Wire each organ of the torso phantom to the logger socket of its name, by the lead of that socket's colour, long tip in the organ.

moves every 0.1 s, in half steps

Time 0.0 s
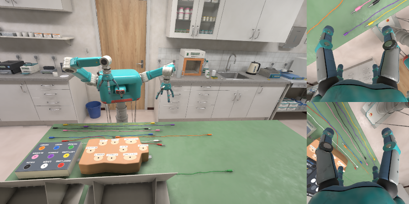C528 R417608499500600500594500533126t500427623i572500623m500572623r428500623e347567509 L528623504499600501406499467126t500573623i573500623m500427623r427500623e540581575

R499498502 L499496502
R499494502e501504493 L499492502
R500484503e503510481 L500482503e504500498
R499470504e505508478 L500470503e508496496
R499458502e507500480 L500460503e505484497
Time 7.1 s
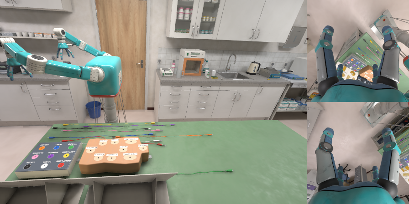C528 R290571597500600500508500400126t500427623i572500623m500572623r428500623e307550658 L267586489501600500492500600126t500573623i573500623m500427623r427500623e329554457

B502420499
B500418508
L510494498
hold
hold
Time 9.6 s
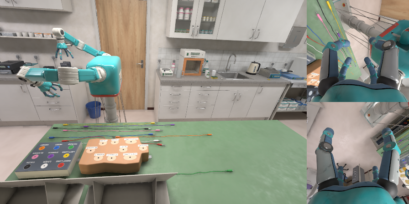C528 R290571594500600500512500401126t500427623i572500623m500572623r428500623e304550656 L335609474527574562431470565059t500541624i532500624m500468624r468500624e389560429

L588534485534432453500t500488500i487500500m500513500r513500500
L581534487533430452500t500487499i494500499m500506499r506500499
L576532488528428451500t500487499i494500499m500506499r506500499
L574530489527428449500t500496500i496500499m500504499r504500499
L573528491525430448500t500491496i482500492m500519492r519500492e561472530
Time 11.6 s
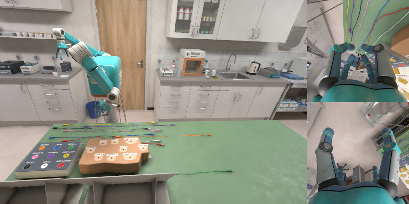C528 R290571595500600500512500401126t500427623i572500623m500572623r428500623e304550656 L416640461451586516583551479026t500520623i520500623m500481623r480500623e402533445

L594520485502430447500e483520480
L601518482501432449500
R501498498 L606518482501434449500
L612518481500438450500
L619518479498442449500
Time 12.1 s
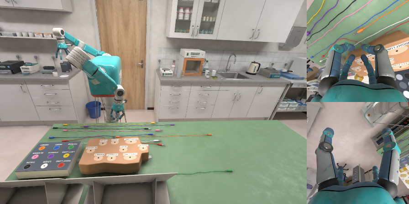C528 R290571594500600500512500401126t500427623i572500623m500572623r428500623e304550656 L446645456494600498593506537026t500520623i520500623m500481623r480500623e401539440

L623518478498446449500
L624520476498450449500
L627520476498456449500
L630520476499462452500
L633522475499468452500
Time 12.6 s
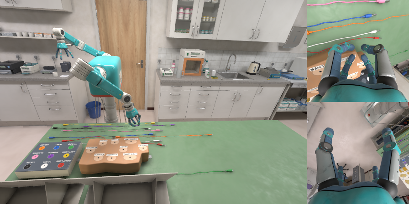C528 R290571594500600500512500401126t500427623i572500623m500572623r428500623e304550656 L482651450540592503563470572026t500520623i520500623m500481623r480500623e406552433

L634528474499476452500
L631534474499484455500
L616548477500492463500
L591556482502498473500
L553554490503502487500
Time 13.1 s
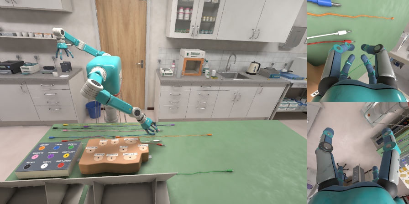C528 R290570594500600500512500401126t500427623i572500623m500572623r428500623e304550656 L512662445567573509541453578026t500520623i520500623m500481623r480500623e417578428

L521542494503504497500
L505522497
hold
hold
hold
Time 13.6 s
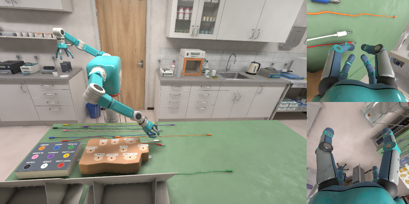C528 R290570594500600500512500401126t500427623i572500623m500572623r428500623e304549656 L513667444568573509542452577026t500520623i520500623m500481623r480500623e419585428

hold
hold
hold
L500496500
hold
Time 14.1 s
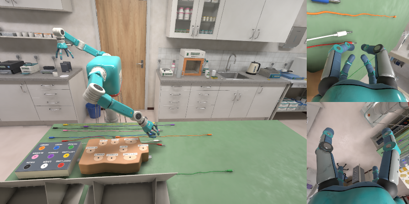C528 R290570594500600500512500401126t500427623i572500623m500572623r428500623e304550656 L513667444568573509542452577026t500520623i520500623m500481623r480500623e419584428

hold
L502500501t500501499m500499500r499500500
L503512505501500498500t500503499i503500500m500497500r497500500
L508528512501500496500t500503500
L512546520501502493500
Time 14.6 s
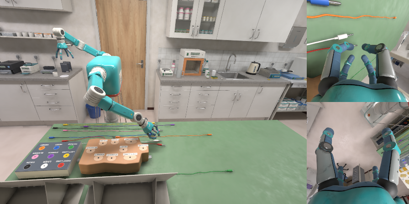C528 R290570594500600500512500401126t500427623i572500623m500572623r428500623e304550656 L514671446569572509541451577030t500522623i522500623m500478623r478500623e419588428

L515556523502504488500
L512556520502504488500
L508548515501504490500
L505536507
L502524501500502497500
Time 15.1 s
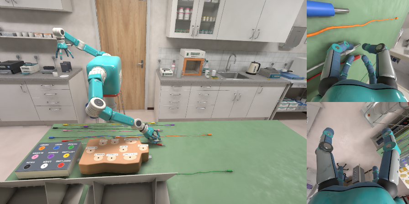C528 R290570594500600500512500401126t500427623i572500623m500572623r428500623e304550656 L517684450575566507540447575031t500523623i523500623m500478623r477500623e417609431

L502510501
hold
hold
hold
L500500500m500499501
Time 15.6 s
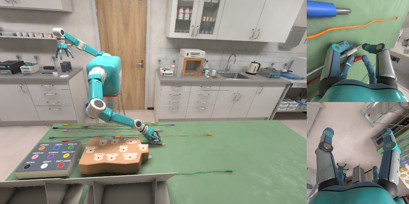C528 R290570594500600500512500401126t500427623i572500623m500572623r428500623e304549656 L517685450575566507540447575031t500523623i523500623m500478623r477500623e417611432

L500502500
L500504500
L502504501
L502506501
L500498500 B500500500
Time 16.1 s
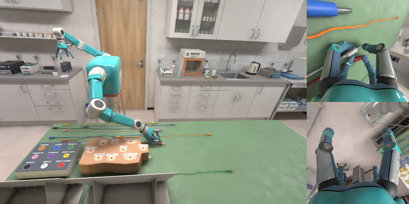C528 R290571594500600500512500401126t500427623i572500623m500572623r428500623e304549656 L517686450575566507540447575031t500523623i522500623m500478623r477500623e417612432

Li500500501
Lm500498500
hold
hold
hold
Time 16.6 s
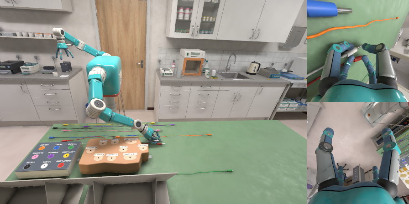C528 R290571594500600500512500401126t500427623i572500623m500572623r428500623e304550656 L517686450575566507540447575031t500523623i522500623m500478623r477500623e416611432

Lm500497501
hold
L499500502t500498499i496500498m500502499r503500499
L496500502t500487494i480500490m500518491r518500491
L495500503t500498499i496500499m500503499r503500499
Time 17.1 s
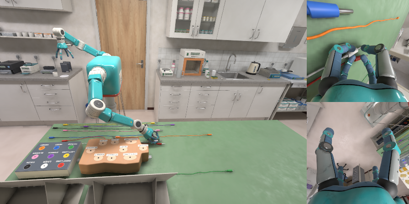C528 R290570594500600500512500401126t500427623i572500623m500572623r428500623e304550656 L516686450575566507540447575019t500516620i515500620m500484620r486500619e416611432

Lt500488494i482500491m500518491r517500491
L499500502t500480488i470500478m500531478r526500482
L500506500t500477485i466500472m500534473r529500477
L500508500t500486491i467500473r519500486
L500510500t500481486i462500465m500540463r521500481
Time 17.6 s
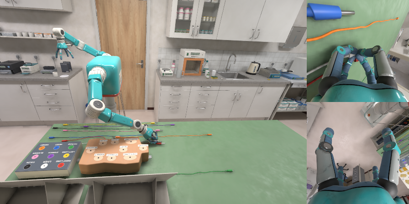C528 R290571595500600500512500401126t500427623i572500623m500572623r428500623e304549656 L516686451575566507540447575012t500507617i507500618m500482622r499500613e415612432

L498510499t500480484i466500466m500543459r523500479
Lt500479483i470500470m500543458r524500476
L497514500m500533468r526500476
Lt500479483
Lt500507506i507500507m500496505r491500509
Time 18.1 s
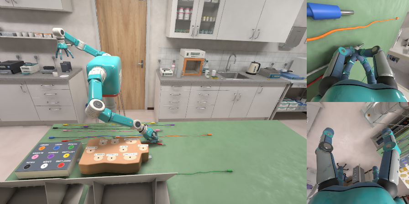C528 R290571595500600500512500401126t500427623i572500623m500572623r428500623e304550656 L516686450576565507539446575001t500507617i504500616m500493618r497500614e415612432

Li508500507m500496505r490500509
Li507500506m500497504r491500508
Lt500500502i506500506m500500502r499500503
Lt500497501i507500507m500498501r502500501
Lt500496500i507500506r504500500
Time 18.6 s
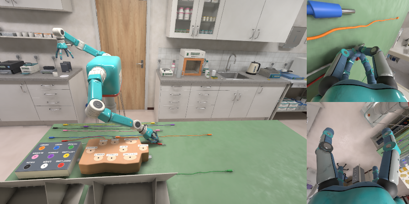C528 R290571595500600500512500401126t500427623i572500623m500572623r428500623e304550656 L515686450575565507540447575009t500511623i500500618m500489623r490500624e415612432

Lt500495500i506500506r505500500
Lt500494500i504500505r507500499
Li504500505r508500499
Lt500492498i502500506r510500500
Lt500491498i501500506r511500499
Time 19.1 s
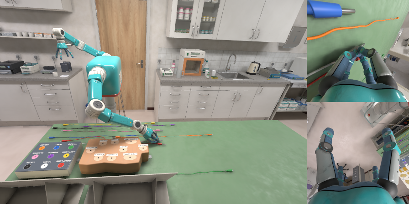C528 R290571594500600500512500401126t500427623i572500623m500572623r428500623e304550656 L515686450575565507540447575008t500510626i497500621m500488623r490500628e415612432

Lt500490498i501500504m500499500r512500497
Lt500489496i498500501m500505498r517500494
Lt500486492i494500497m500511495r523500490
Lt500486492
hold
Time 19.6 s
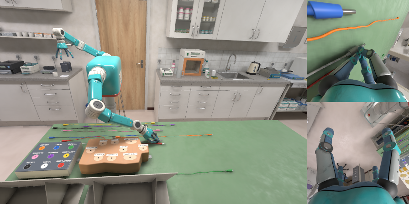C528 R290571594500600500512500401126t500427623i572500623m500572623r428500623e304550656 L515687450575565507540447575006t500509626i495500623m500490622r489500629e415613432

hold
hold
L499504502t500488494i496500498m500507497r521500491
Lt500496496i506500501m500501499r511500495
L499502502t500506497i520500502m500494500r496500496
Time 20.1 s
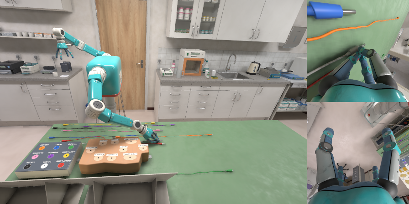C528 R290571594500600500512500401126t500427623i572500623m500572623r428500623e304550656 L515687450575565507540447575008t500510626i496500623m500489623r489500629e415613432

L499500502t500510497i524500500m500490501r489500496
L502498501500500500500i524500501r490500495
L498500499i525500502r493500497
L497502497i524500504r497500498
L497498497i524500505m500499500
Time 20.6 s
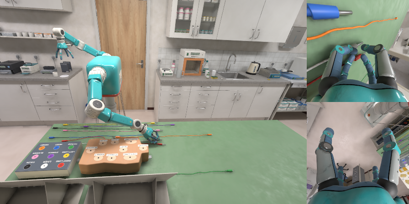C528 R290571594500600500512500401126t500427623i572500623m500572623r428500623e304549656 L516685450576565507539446575026t500519623i510500617m500480624r481500624e415612432

L497492500i523500506
L499484502i522500506
L500466497i518500505
L501444496i511500504
L503418490i494500501
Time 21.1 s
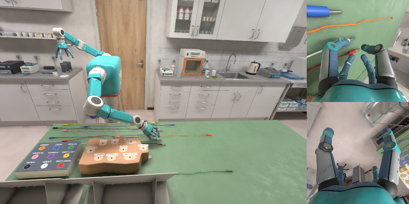C528 R290570594500600500512500401126t500427623i572500623m500572623r428500623e304550656 L515675450575566507540447575026t500520623i535500625m500480623r480500623e414605430

L505406481i487500499e508398484
L507422472i486500498
L506454468
L504492480
L502520494
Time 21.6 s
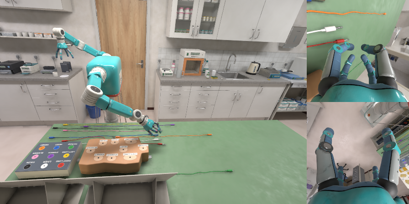C528 R290570594500600500512500401126t500427623i572500623m500572623r428500623e304550656 L517662444575565507539446575026t500520623i521500623m500480623r480500623e416587427

L500522500
hold
hold
hold
L501512508i499500500m500501500r501500500
L499532520
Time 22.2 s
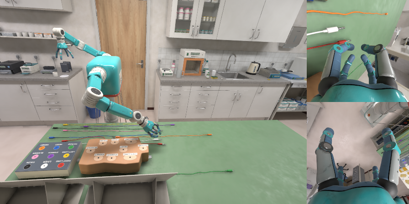C528 R290570594500600500512500401126t500427623i572500623m500572623r428500623e304550656 L516666445575565507539446575026t500520623i520500623m500480623r480500623e416591428

L497552531500502500500
L498564537
L497564534
L498556524
L500542513
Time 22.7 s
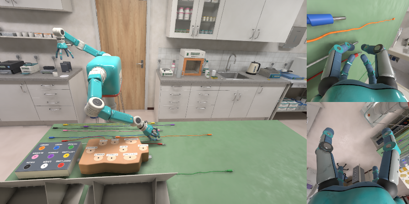C528 R290570594500600500512500401126t500427623i572500623m500572623r428500623e304550656 L516682453575565506540446574025t500520623i520500623m500481623r481500623e415609431

L499530504
L499518502
L500512500t500496500i496500500m500505500r504500500
L500508500t500495500i496500500m500505500r505500500
L500508500t500495500i501500501m500499500r505500500
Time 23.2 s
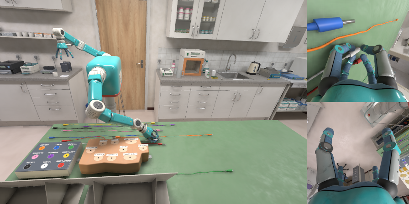C528 R290571595500600500512500401126t500427623i572500623m500572623r428500623e304550656 L515686453576565506540446574021t500518623i517500623m500483623r483500623e415614433

L500508500t500495500i502500500r505500500
L498508499t500495500r505500500
L498508499t500495500r505500500
Lt500495500m500499501r506500500
Lt500495500r506500500
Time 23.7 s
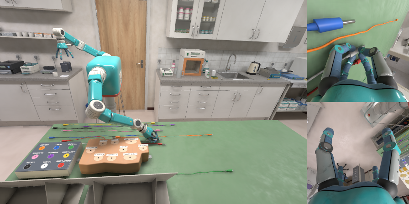C528 R290571595500600500512500401126t500427623i572500623m500572623r428500623e304550656 L515687454576565506540446574012t500509623i517500622m500483622r490500624e415614433

Lt500495500r506500500
Lt500498499i501500500m500501500r503500498
Lt500486490i482500490m500519489r521500484
Lt500474478i466500475m500535473r536500465
Lt500468468i459500460m500542458r540500450
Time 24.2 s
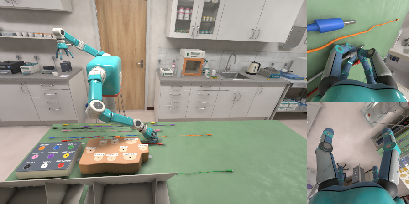C528 R290571595500600500512500401126t500427623i572500623m500572623r428500623e304550656 L515687454576565506540446574006t500505622i515500621m500486622r495500622e415614433

Lt500470471m500540460r540500452
L498500499i461500462
L496492499t500472473
L496480499
L497466500t500474476i462500465m500538464r538500456
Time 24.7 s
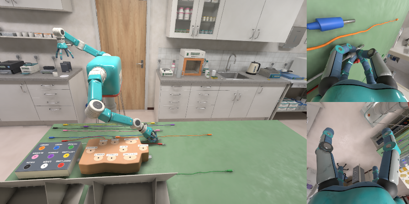C528 R290570594500600500512500401126t500427623i572500623m500572623r428500623e304550656 L515685453575565506540447574003t500503620i515500621m500486621r495500622e414612432

L494464501t500478482i467500474m500533473r534500466
L494468501t500480484i469500477m500531476r532500470
L497480500
hold
hold
